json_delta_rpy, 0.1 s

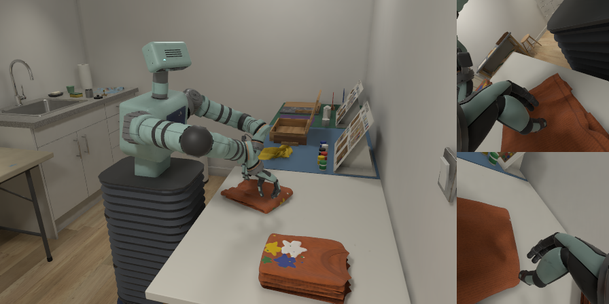R 505 -82 72, -6 2 -100, 96 26 -5, 25, tips 13 20 104, 18 58 105, 3 58 105. L 398 57 78, -2 5 -100, 17 98 5, 25, tips 12 -21 105, 18 -58 105, 3 -58 106. Base. Camera 707 -1239 690, -27 90 -35, 96 28 -3

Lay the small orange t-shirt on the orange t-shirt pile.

{"right": {"position": {"x": 0.2, "y": -1.1, "z": 2.9}, "rotation": {"roll": 0.2, "pitch": 0.8, "yaw": -1.5}}, "left": {"position": {"x": 8.5, "y": 5.4, "z": 4.3}, "rotation": {"roll": 0.4, "pitch": 0.1, "yaw": 3.1}}}
